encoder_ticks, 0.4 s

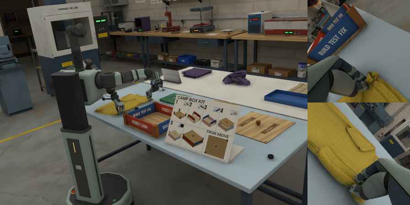R joints 89 41 63 57 30 -45 -118, 579 -253 815, -4 13 -99, 38 92 11, 1, tips 12 29 105, 17 41 105, 4 43 104, -10 38 102. L joints 102 -7 55 109 15 -1 -82, 251 -143 813, -9 3 -100, 27 96 0, 0, tips 12 -30 105, 17 -41 105, 1 -41 105, -11 -38 102. Torso joints 706. Base. Camera -1483 -1239 1613, 85 39 -34, 38 -92 -10
3058,2519,2761,2702,2391,1530,706,1,12,29,105,17,41,105,4,43,104,-10,38,102,3211,1973,2673,3292,2216,2042,1120,0,12,-30,105,17,-41,105,1,-41,105,-11,-38,102,706,0,0,2048

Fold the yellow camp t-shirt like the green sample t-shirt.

3097,2521,2754,2728,2414,1538,722,0,15,53,94,16,26,98,4,38,102,-10,38,102,3243,1995,2688,3325,2219,2038,1134,0,15,-53,95,16,-28,99,4,-34,102,-11,-39,102,706,0,0,2048
